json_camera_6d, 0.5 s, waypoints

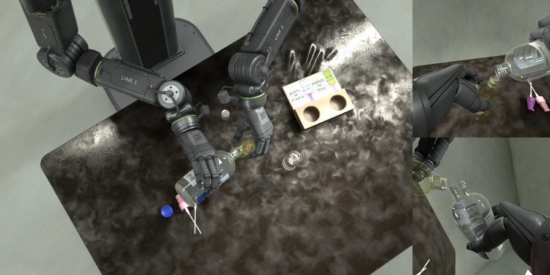R -1 96 1104, 3 94 34, 56 26 -78, 54, tips 15 6 105, 17 72 105, 3 74 105, -11 74 102, -24 70 92. L 93 26 1181, -36 63 68, -72 -65 22, 31, tips 13 -15 104, 20 -59 105, 5 -58 105, -9 -35 47, -18 -35 43. Base. Camera 1287, 0 -24 -97
{"right": {"position": [-0.001, 0.096, 1.104], "rotation": [0.826, -0.216, 0.521, 0.563, 0.265, -0.783], "gripper": 0.054, "thumb": [0.015, 0.006, 0.105], "index": [0.017, 0.072, 0.105], "middle": [0.003, 0.074, 0.105], "ring": [-0.011, 0.074, 0.102], "little": [-0.024, 0.070, 0.092]}, "left": {"position": [0.093, 0.026, 1.181], "rotation": [-0.586, 0.414, -0.697, -0.725, -0.652, 0.221], "gripper": 0.031, "thumb": [0.013, -0.015, 0.104], "index": [0.020, -0.059, 0.105], "middle": [0.005, -0.058, 0.105], "ring": [-0.009, -0.035, 0.047], "little": [-0.018, -0.035, 0.043]}, "base": [0.000, 0.000, 0.000]}

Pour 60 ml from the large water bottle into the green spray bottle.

{"right": {"position": [-0.001, 0.094, 1.101], "rotation": [0.816, -0.201, 0.542, 0.578, 0.252, -0.776], "gripper": 0.040, "thumb": [0.015, 0.040, 0.098], "index": [0.017, 0.054, 0.103], "middle": [0.004, 0.064, 0.104], "ring": [-0.010, 0.070, 0.102], "little": [-0.024, 0.069, 0.092]}, "left": {"position": [0.093, 0.026, 1.181], "rotation": [-0.586, 0.414, -0.697, -0.725, -0.652, 0.221], "gripper": 0.016, "thumb": [0.014, -0.034, 0.100], "index": [0.019, -0.050, 0.103], "middle": [0.005, -0.049, 0.102], "ring": [-0.009, -0.036, 0.047], "little": [-0.018, -0.035, 0.043]}, "base": [0.000, 0.000, 0.000]}
